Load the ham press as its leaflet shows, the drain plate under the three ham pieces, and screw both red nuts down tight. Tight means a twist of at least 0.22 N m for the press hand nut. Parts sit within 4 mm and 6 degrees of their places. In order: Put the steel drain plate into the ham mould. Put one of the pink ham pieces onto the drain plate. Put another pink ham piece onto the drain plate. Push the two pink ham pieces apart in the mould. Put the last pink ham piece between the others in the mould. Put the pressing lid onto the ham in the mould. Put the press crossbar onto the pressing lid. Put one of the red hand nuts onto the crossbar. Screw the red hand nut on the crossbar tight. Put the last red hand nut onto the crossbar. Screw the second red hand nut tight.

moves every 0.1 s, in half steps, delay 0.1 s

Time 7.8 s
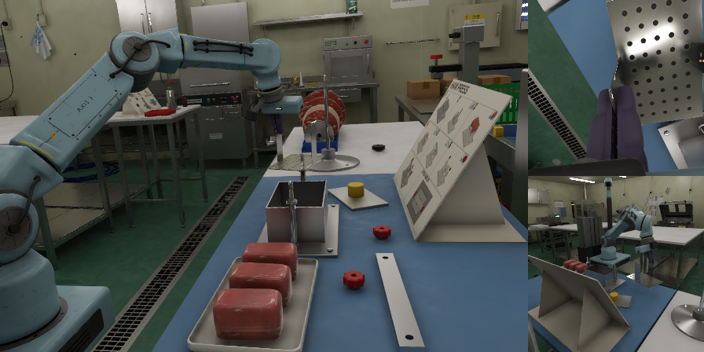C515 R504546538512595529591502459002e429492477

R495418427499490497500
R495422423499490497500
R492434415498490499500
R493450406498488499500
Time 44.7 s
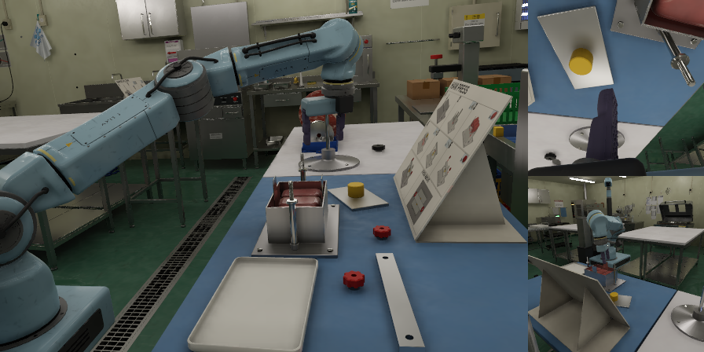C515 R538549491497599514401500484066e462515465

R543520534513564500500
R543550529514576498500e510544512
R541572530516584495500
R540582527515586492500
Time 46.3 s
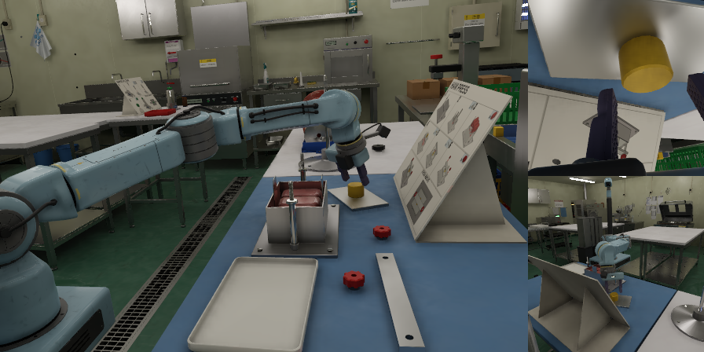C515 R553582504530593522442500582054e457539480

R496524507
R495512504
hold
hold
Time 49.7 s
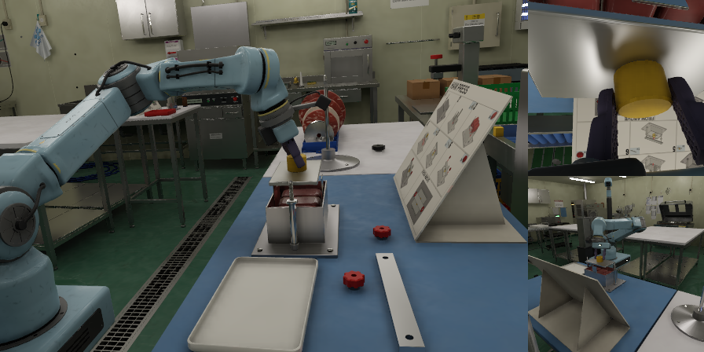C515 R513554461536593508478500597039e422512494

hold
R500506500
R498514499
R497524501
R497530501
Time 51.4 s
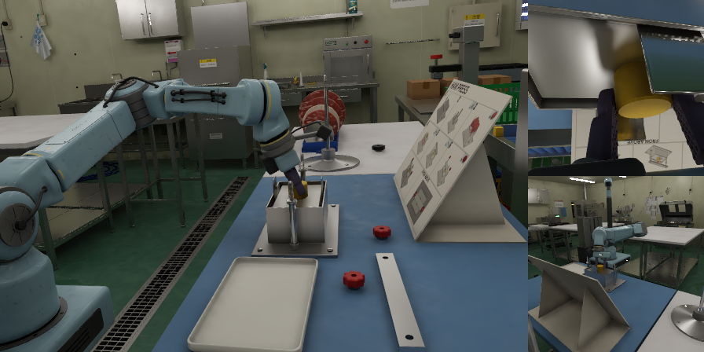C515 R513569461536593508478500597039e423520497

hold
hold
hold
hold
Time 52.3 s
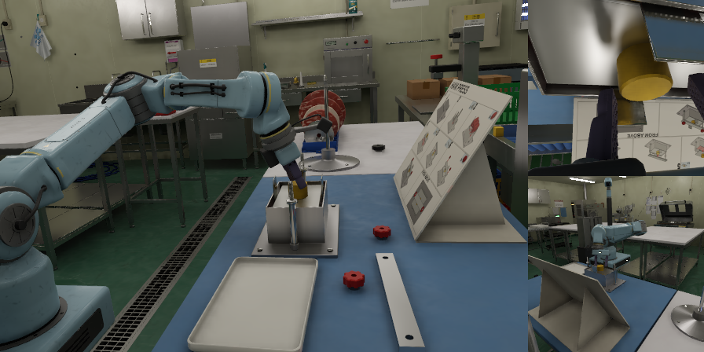C515 R514562459536593510473500596057e425515494

R548448455498458508500
R564470441494448512500
R573498434491444513500
R569522432491444513500
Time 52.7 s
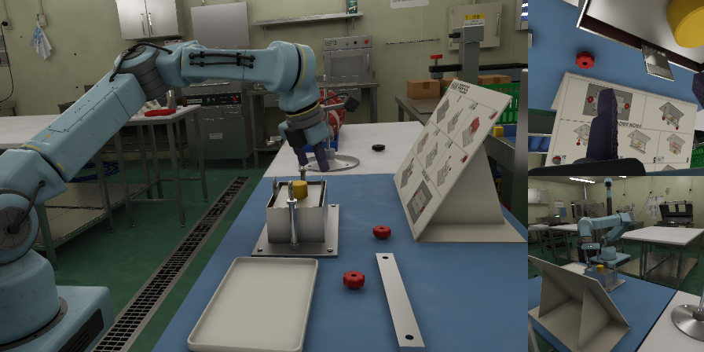C515 R527555448523596517440500580057e442501475

R565544437489444512500
R563556440487446511500
R562562442486446509500
R559562443487448507500
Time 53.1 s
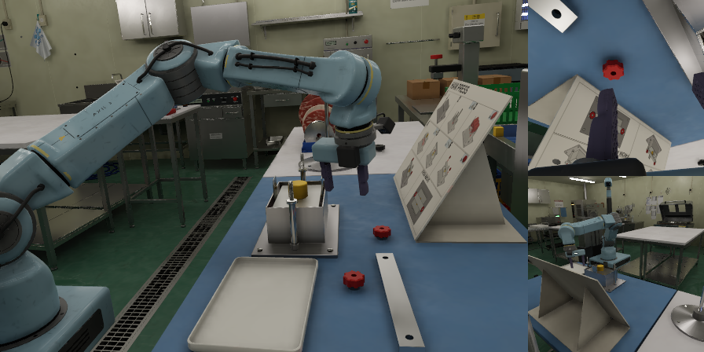C515 R541566434508599515413499548057e462506458

R557562442486450506500
R551554450484454505500e556560448
R538542461483466502500
R525528473486478502500
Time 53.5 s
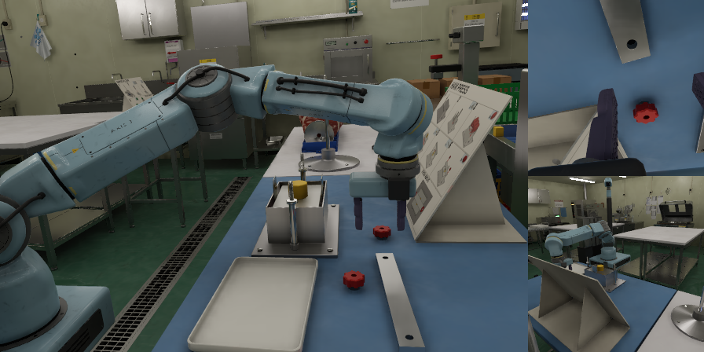C515 R552578423500600504401499517057e475518446

R512512486490490502500
hold
hold
R499500502501500498500
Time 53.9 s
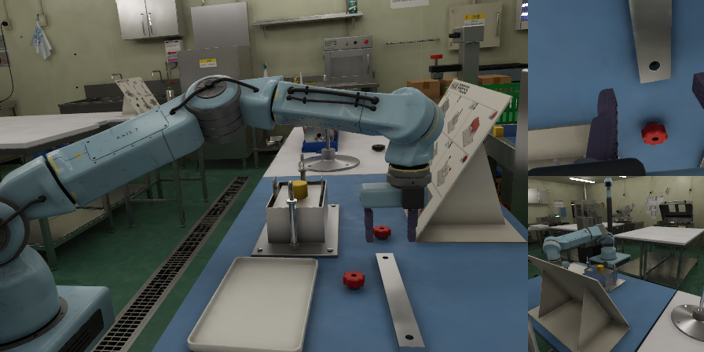C515 R553580421499600500401499512057e476521444

hold
R500500500500500500500
hold
R499500497500500500488
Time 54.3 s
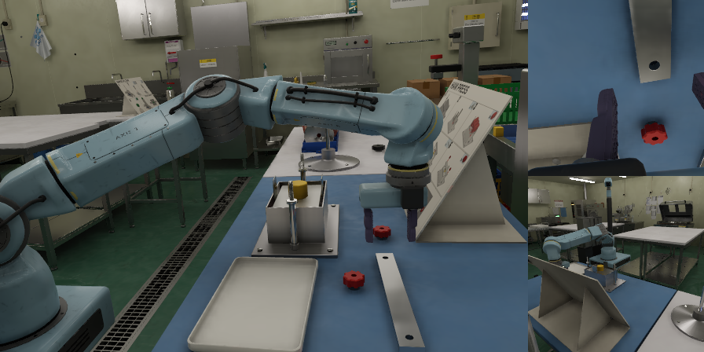C515 R554580421499600500401499512057e476521445

R496502482
R490506463
R484510440
R479514424
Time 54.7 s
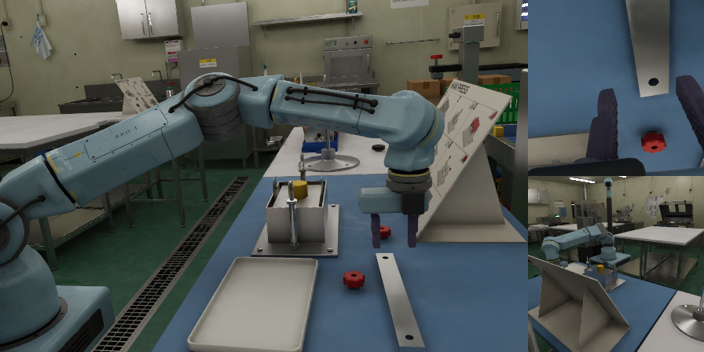C515 R551581414500600500401500512045e476519443

R478516416
R479516424
R482520439
R487526460e507512490
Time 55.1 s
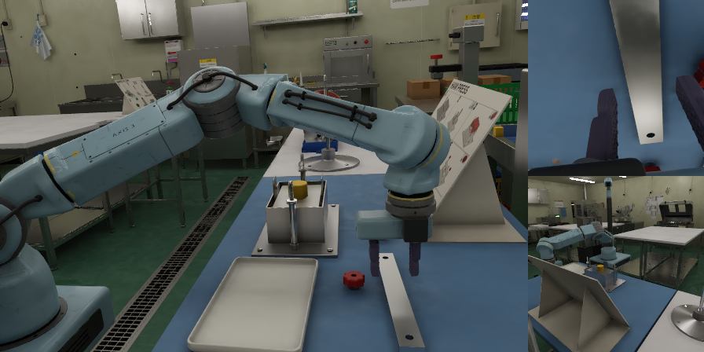C515 R547585397500600501401500512045e478517436

R490526481
R491522495
R493512501
hold
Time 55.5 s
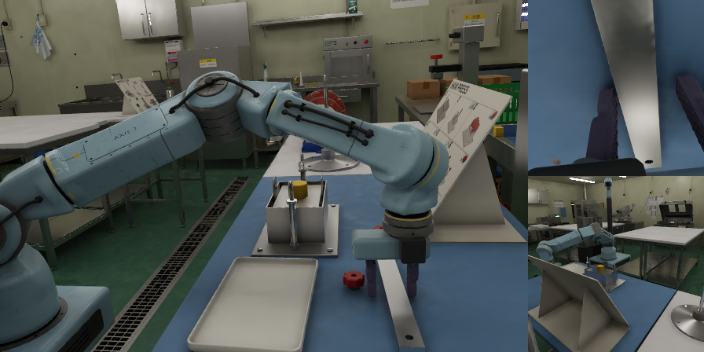C515 R545590395500600500401500512045e478519437

R500500500
R500500500500500500476
hold
hold
hold
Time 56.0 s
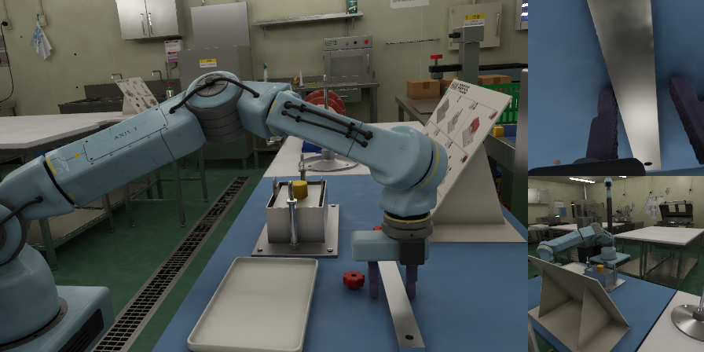C515 R545590395500600500401500512030e478519437

hold
hold
hold
hold
R499482502
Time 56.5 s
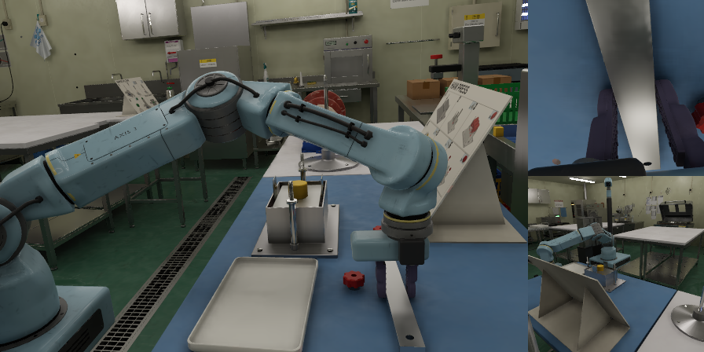C515 R545590395500600500401500512029e478519437

R498462508
R488448528
R479444550500502500500
R472440567
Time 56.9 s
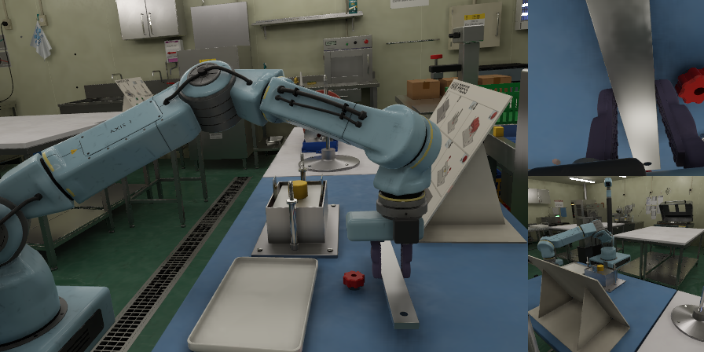C515 R542580401500600500401500512029e474512441

R469440572
R468438574499502502500
R469438572
R469440572
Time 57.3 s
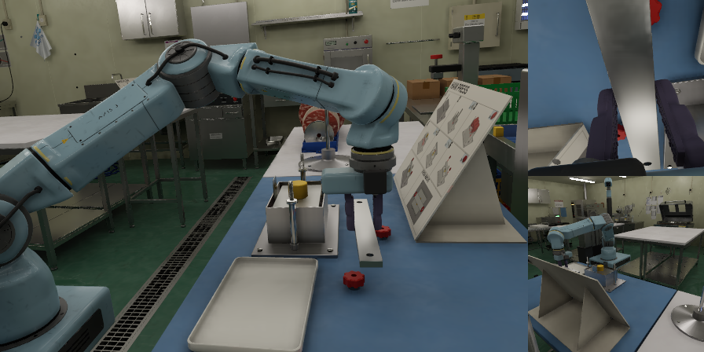C515 R536566417499600500401499513029e463503452

R468440574502502501500e449468541
R467442576
R467448577500502500500
R465458581
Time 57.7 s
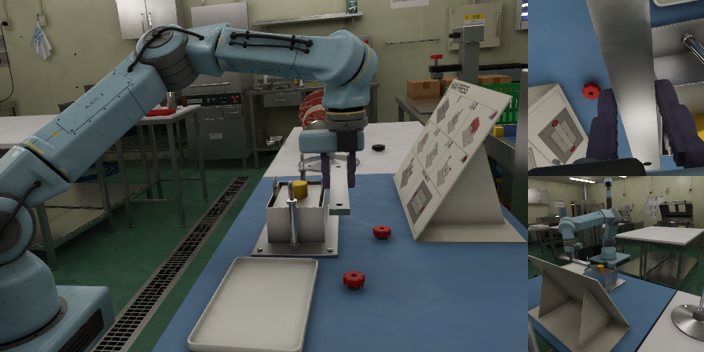C515 R528554433500600500401500515029e452496461

R464468587
R462484591
R462494591500502500500
R462498586
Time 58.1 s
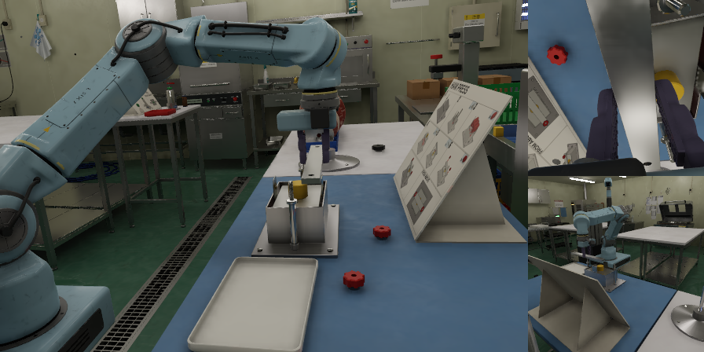C515 R520550453500600500401500516029e441493470

R467502576e462510539
R478508552
R490516528
R497512510
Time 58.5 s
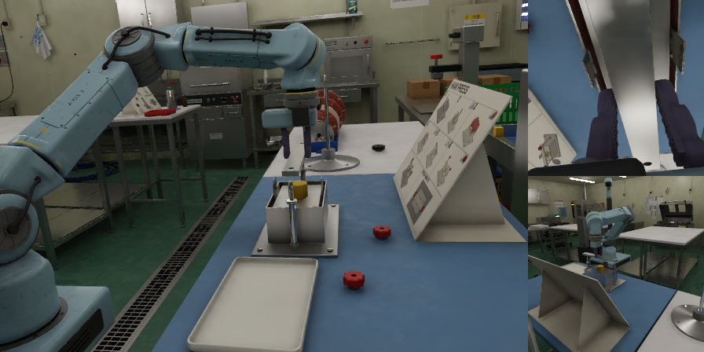C515 R515552465500600500401500516029e434496477

R498504504
R500498500502502501500
R500498500
R500500500
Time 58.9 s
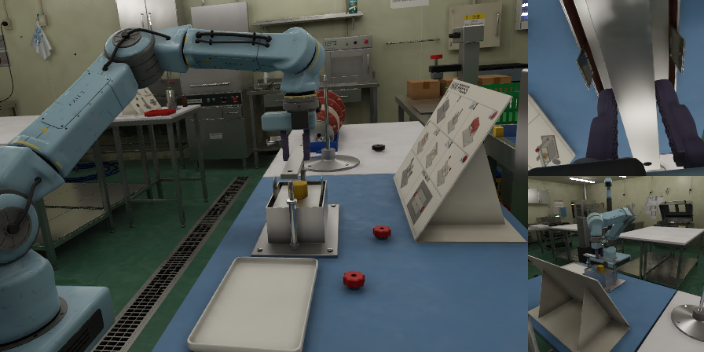C515 R515552465499600500401499517029e435496477

R498506499
R498514499
R499518502
R500518500
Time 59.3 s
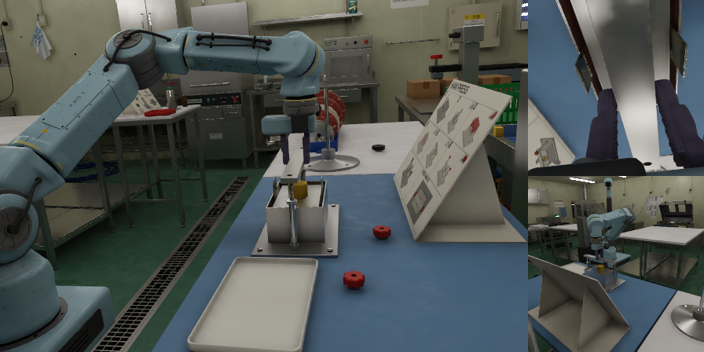C515 R515555465499600500401499517029e435497477

R500526500
R500532500
R500532500
R500524500
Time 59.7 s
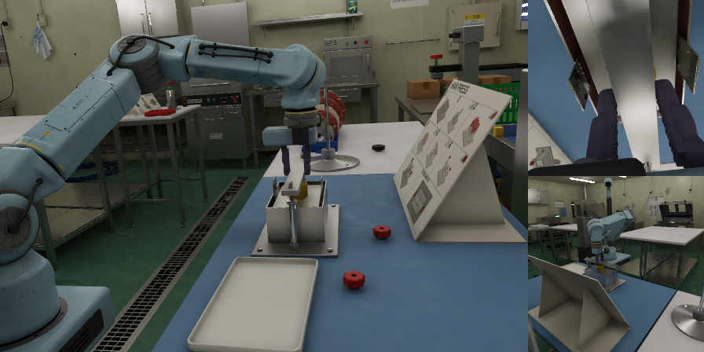C515 R515562465499600500401499517029e435500479

R500512500
R500504500
hold
hold
R500500500500500500511
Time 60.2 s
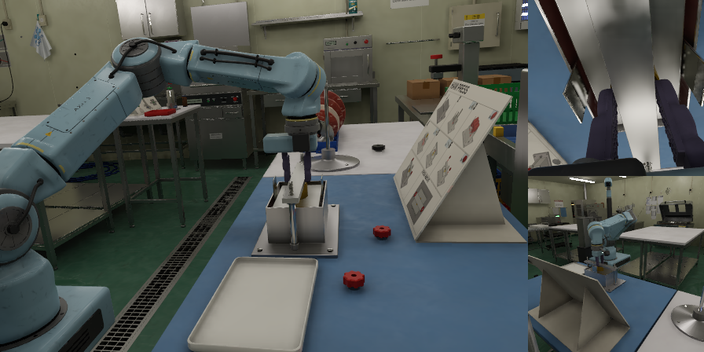C515 R515564465499600500401499517029e436501480

hold
hold
hold
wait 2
R503482499
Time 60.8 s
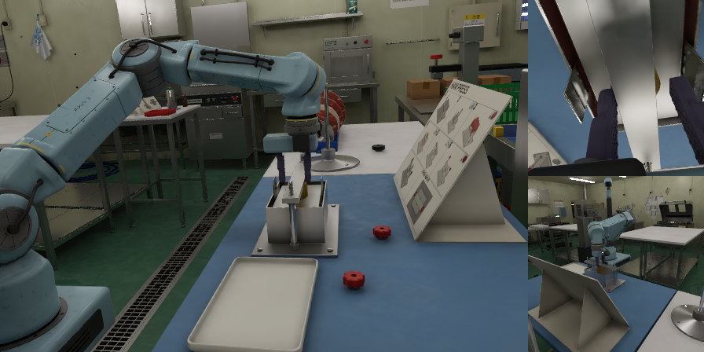C515 R515564465499600500401499517041e436501480

R508464493500494500516
R508450468500466500500
R508444441500438500500
R508444421500418500500e511434427
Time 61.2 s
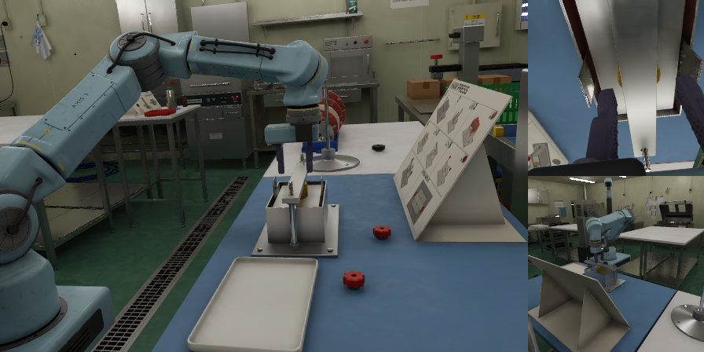C515 R516555461499600500400499499056e437492471

R509456410500408500500e514438422
R510496408500406500500
R510534408500404500500
R509558414498404499500
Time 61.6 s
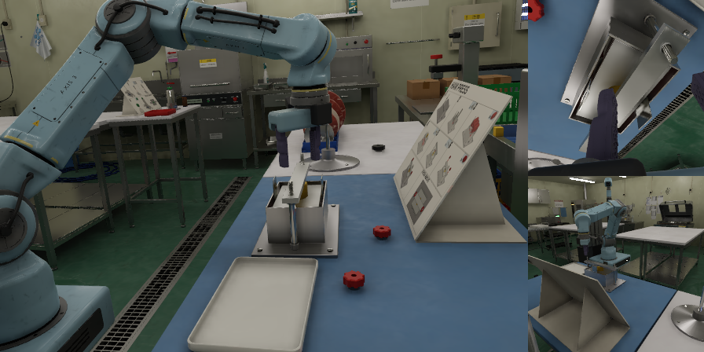C515 R518550441500600501424500435057e441481455

R507568418498408499500
R508572421498408499500
R509574421500408500500
R507570427500412500500
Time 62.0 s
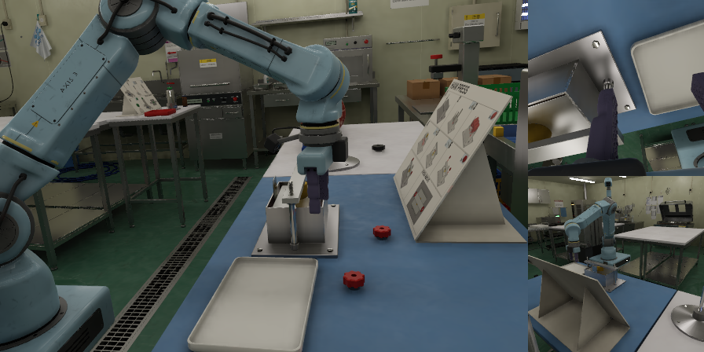C515 R520565423500600500486500401057e450480440

R506564433498422499500
R504548448498442499500e528514463
R502532465500460500500
R501516485500480500500
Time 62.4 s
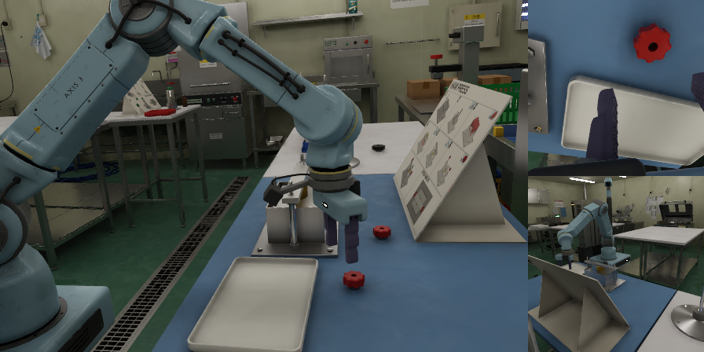C515 R521577410500600500537500407057e456483431

hold
hold
hold
R511514501500500500488
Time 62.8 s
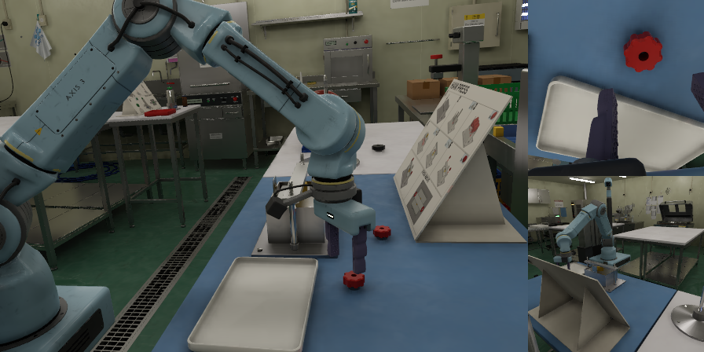C515 R521578409500600500542500409057e456483430

R521528502
R522538500
R514536498
R509530496
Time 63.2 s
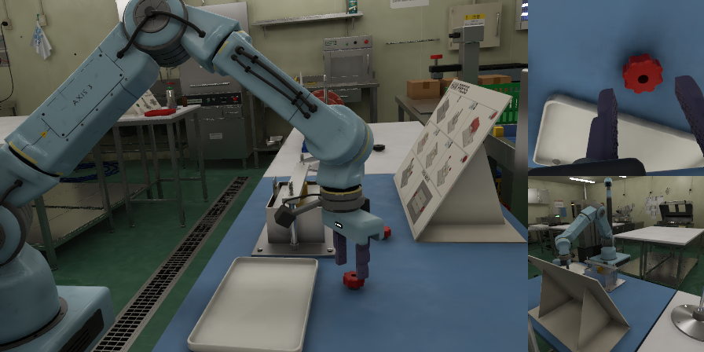C515 R525585409499600500542500409045e462488430

R505522494
hold
hold
hold
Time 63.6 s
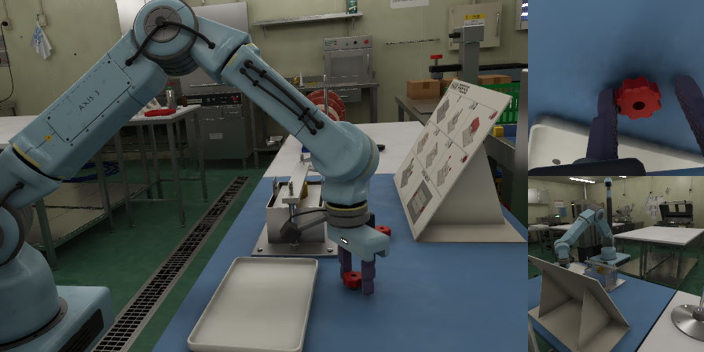C515 R526589408500600500542500409045e463490430

R500500500500500500478
hold
hold
hold
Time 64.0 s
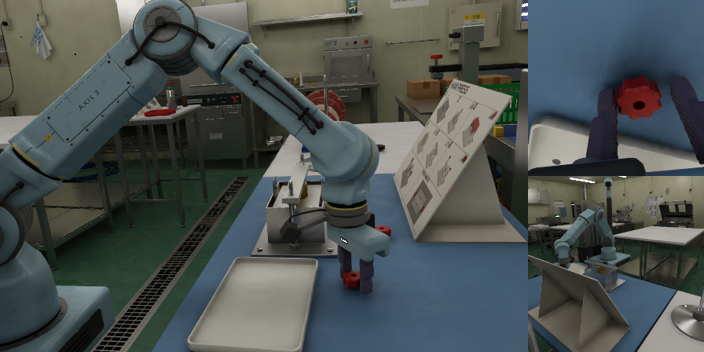C515 R526589408500600500542500409031e463490430

hold
hold
hold
hold
R499478502500496500500
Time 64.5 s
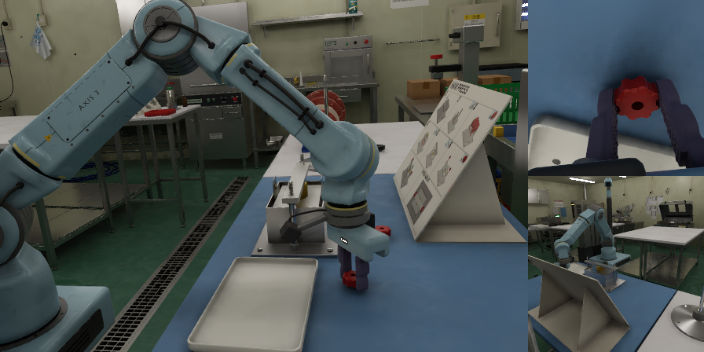C515 R526589408500600500542500409031e463490430

R495456504500486500500
R487444516500456500500
R478444529500426500500
R473440535500408500500
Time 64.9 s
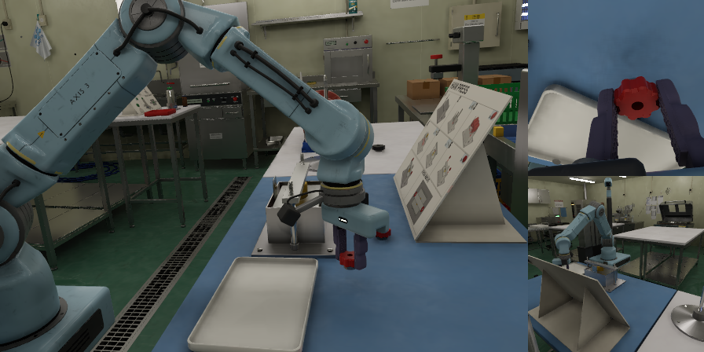C515 R523578412500600500569500428031e456482427

R472438537500402500500
R473436538500400500500
R471438539500400500500
R470438536500402500500e454464485
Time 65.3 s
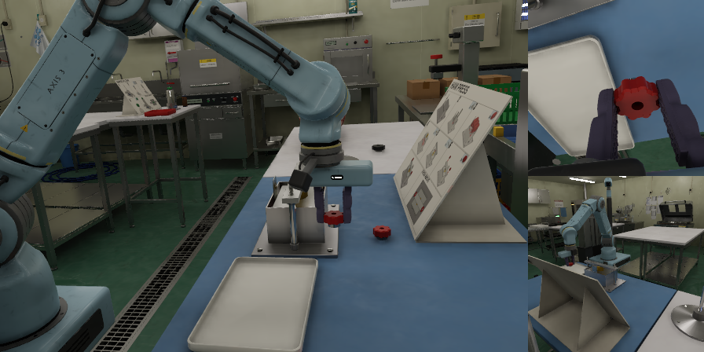C515 R517564420500600500600500496031e446472422

R472438537500402500500e456468489
R470438541500400500500
R470444541499402502500
R467460542501406503500
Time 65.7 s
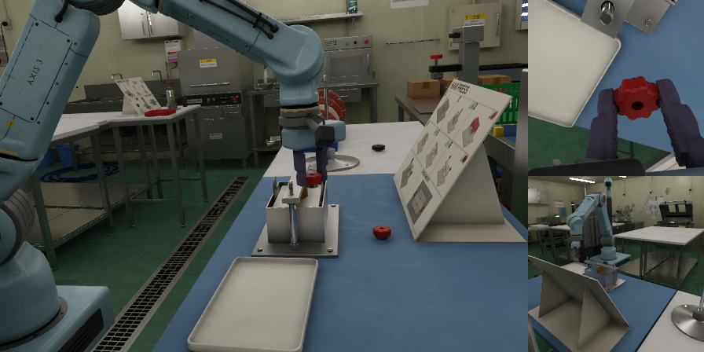C515 R510550429500600500575500566031e436465420

R469476542502414501500
R477498531500442500500
R487514516500472500500
R496514507
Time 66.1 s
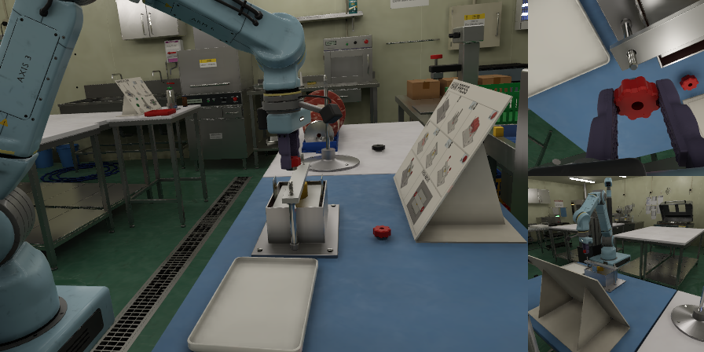C515 R505549435500600500539500592031e433463419

R499504502500498500500
hold
R500500500
R500502500
R500510500
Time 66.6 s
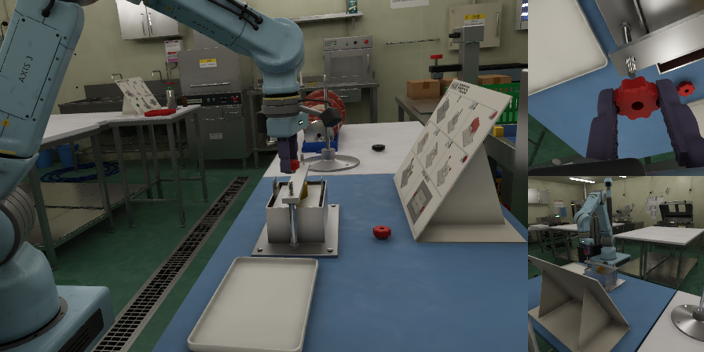C515 R505549435500600500538500593031e433463419

R500518500
R500526500
R500532500
R500534500
